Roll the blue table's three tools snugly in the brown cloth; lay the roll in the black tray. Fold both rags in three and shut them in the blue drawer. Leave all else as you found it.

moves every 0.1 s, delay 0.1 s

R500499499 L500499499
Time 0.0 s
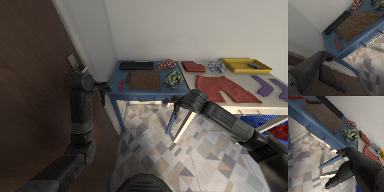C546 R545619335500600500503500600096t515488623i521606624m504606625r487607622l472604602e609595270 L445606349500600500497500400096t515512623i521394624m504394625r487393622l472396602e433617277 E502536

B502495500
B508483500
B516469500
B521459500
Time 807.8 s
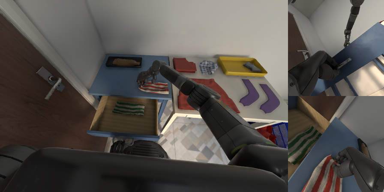C557 R498649371500600505402499519000t518545620i521560625m504559625r487556622l472558610e562588303 L466673271506545589494589455000t515459624i521450625m505454623r487451622l471447609e412616202 E505555

R505503499t501523488i498480492m500490496r500498500l500498500
R505502500i499479492r500498499 Lr500502499l503507498
hold
Rm501490496r500498500l501498500
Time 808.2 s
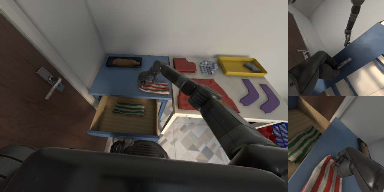C557 R500649371500600505402499519000t518545621i523560626m504559625r487554622l472556610e564588303 L466673271506545589494589455000t515459624i521450625m505454623r487451622l472447610e412616202 E505555

Rt501524487i496479491m501489495
Rr500498500
R501502499
hold
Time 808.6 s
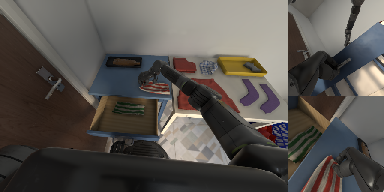C557 R500649371501600505402500519000t517545621i516559625m504556625r487552622l473554610e564588303 L466673271506545589494589455000t515459624i521450625m505454623r486451622l472447610e412615202 E505555

hold
R501501500
Lm500507496r501501500
hold
Lt505469485i498519491m499504498r501504498l509509496
R501499500
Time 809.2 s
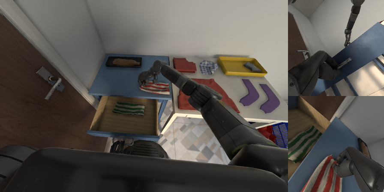C557 R500649371501600505402500519000t517545621i516560625m504556625r487552622l473554610e564588303 L466672271506545589494589455000t516459624i521450625m507454623r487451623l472447610e412615202 E505555

R501495500 Ll506507496
R501491499 Lt503470485i497520490m500506496r501502499l501504497
R501487499500499500500 Lm501507496l501502497
R502486499t503524487i504478491
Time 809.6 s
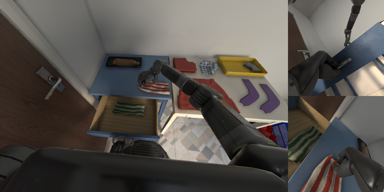C557 R500647370501600505402500519000t517545621i516560625m504556625r487552622l473554610e565588302 L466673270506545589494589455000t515459624i522450625m504454623r487451622l475446609e412615202 E505555

R502485500
R502485499 Lt505469485m499504497r501503498l503502499
R503482499499499500500
R505480498t499525487l500499500 Ll501501499
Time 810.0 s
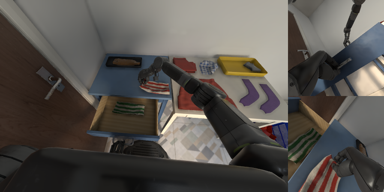C557 R501642370501600505402500518000t521545621i522560626m504556625r487552622l473554610e567586303 L466673270507545589495589455000t516459624i522450625m505454623r487451622l475445608e412615202 E505555

R507478498500499500500 Lt503470485m501507496r500502499l498500499
R508479497500499500500r500499500
R507478498500498500500i497477491m500490496
R507478498
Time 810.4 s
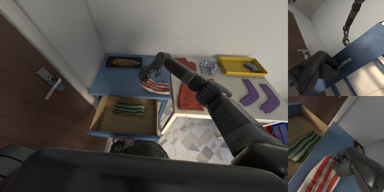C557 R503634369501600505401500517000t521545621i523560626m504557625r487552622l473553610e571583304 L466673270507545589495589455000t515458624i522450625m505454623r487451622l474444607e412615202 E505555

R506478498t499525486i497477490 Lt505470485m499505497r501503499l502501500
R507481497500499500500t499526486i497477490m501490495r500499500l500499500
R505487498 Lt504470485m500506496l499501500
Li497521490m502508495l498501500
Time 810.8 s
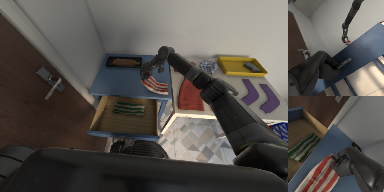C557 R505626369501600505401500515000t521545622i522559626m504556625r487551622l473553610e575580304 L466673270507545589495589455000t515458624i522450625m503454623r488451622l475444607e412616202 E505555

Ri497476490
hold
Rt499527485m500489495 Ll499502500
R501499500r500499500
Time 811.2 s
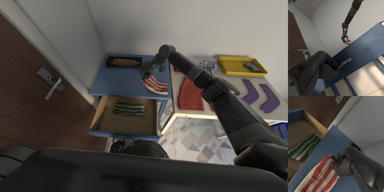C557 R505625368501600505401500514000t521544622i524559627m504556625r487550622l473552610e575580304 L466673270507545589495589455000t515458624i521449626m504454623r488451622l473445608e412616202 E505555

Rl500499500
hold
Li498522489l499503500
R503495499
R507487497500499500500e509492500
R511479496
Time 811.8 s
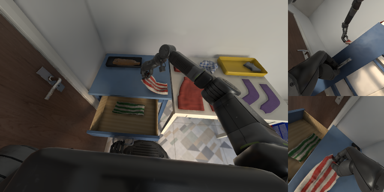C557 R506624368501600505401500514000t521544622i524559627m503555625r487549622l473551610e575580304 L466673270507545589495589455000t515459624i520450625m504455623r488451622l472446608e412615202 E505555

R513476495500499500500 Li499521490l499504499
R513477494500499500500
R513476494
R512477495499498500500
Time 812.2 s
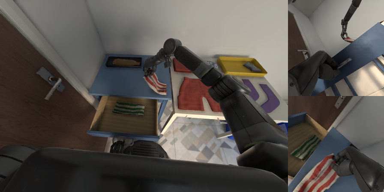C557 R511615366501600506401500513000t521544622i524559627m503555625r487549622l473551610e581576304 L466673271507545589495589455000t515459624i520449626m504455623r488451622l471446608e412616202 E505555

R512476495
R512477494500498500500
R509479492
R507480491500499500500
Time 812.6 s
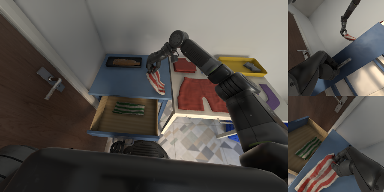C557 R515606364501600505401500511000t521544622i524559627m503555625r487549622l473551610e585573303 L466673271507545589495589455000t515459624i520449626m504455623r488451622l471446608e412616202 E505555

R506481490500499500500
R506481490
R506481490499498500500 Lm501508494r500502499l500504499
R506480490
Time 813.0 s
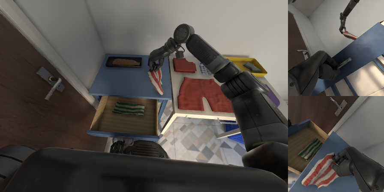C557 R518599360501600506400500510000t521544622i524559627m503555625r487549622l473551610e589570302 L466673271507545589494589455000t515459624i520449626m504455623r488451622l471446608e412616202 E505555

R506481490e510490498
R504485487500499500500 Lt504470485m501507495l501505499
R500492482
R496498478 Lm501509494
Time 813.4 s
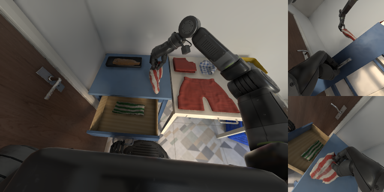C557 R519592356501600505400500508000t521544622i524559627m503555625r487549622l473551610e593567301 L466672270506545589494589455000t515459624i520449626m503455622r487451622l472446609e411615202 E505555

R494501477500499500500 Lm502510493
R494501477
R494501477 Lm500507496
R494501477500499500500
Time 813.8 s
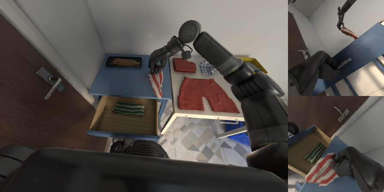C557 R517593347501600505400500507000t521544622i524559627m503555625r487549622l473551610e596568299 L466672271506545589494589455000t515459624i520450626m505455622r487451622l472447609e411615202 E505555

R494501476 Lt503469485m499505497l501505498
R494501477499499500500 Lt505468484m498504497r501503499l505506498
R494501477499499501500
R494502477 Lt504469484m501507495r500502499l501505498
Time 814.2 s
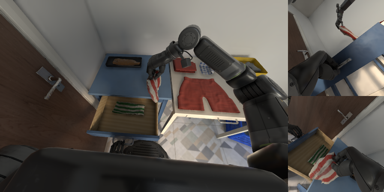C557 R515593338501600505400500506000t521544622i524559627m503555625r487549622l473551610e599570297 L466672271506545589494589455000t515459624i520449626m504454623r487451622l473446609e411615202 E505555

R494501477500499500500
R494503477e505500496
R493506478500499500500 Lt505469485m502509495l501505498
R493509480
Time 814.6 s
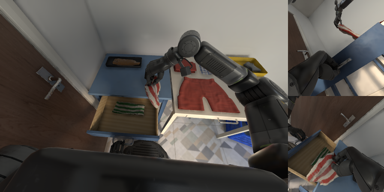C557 R512595329500600505400500504000t521544622i524559627m503555625r487549622l473551610e601572296 L466673271506545589494589455000t515459624i520450626m503455622r487451622l472447609e411616202 E505555

R493510481
R494510481 Lm500506496
R494510481
R494510480 Lm501507495
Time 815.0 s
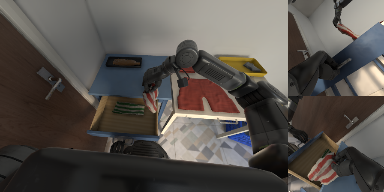C557 R510599321500600505400500504000t521544622i524559627m503555625r487549622l473551610e602574294 L466673271507545589494589455000t515459624i520450626m503455623r487451622l472447609e412616202 E505555

R493510480 Lm502509494
R493510481
R493510481 Lm501507495
R493510481 Lm500506496
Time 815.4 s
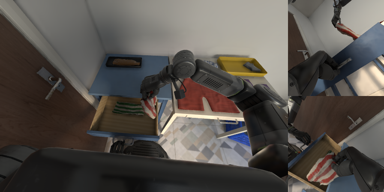C557 R507603313500600505400500504000t521544622i524559627m503555625r487549622l473551610e602577293 L466673271506545589494589455000t515459624i520450626m505455623r487451622l472447609e412616202 E505555

R493510480
R494511482
R496512488 Lt504469485m501508495
R497515493
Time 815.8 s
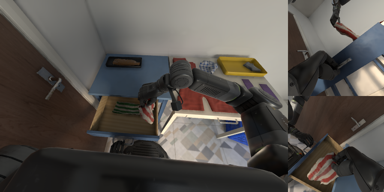C557 R504607306500600505400500504000t521544622i524559627m503555625r487549622l473551610e602580292 L466673271507545589494589455000t515459624i520450626m504455623r487451622l472447609e412616202 E505555

R498516495
R498515495 Lm500506496r500501500
R499515495
R498515495
